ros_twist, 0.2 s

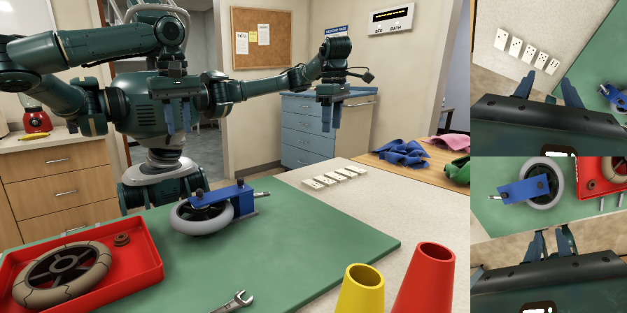R 370 -36 235, 0 0 -100, 0 -100 0, 27. L 458 386 194, 1 0 -100, 27 -96 0, 53. Base. Camera 970 -215 360, -83 46 -31, 49 87 -5

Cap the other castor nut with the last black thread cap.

finished: true
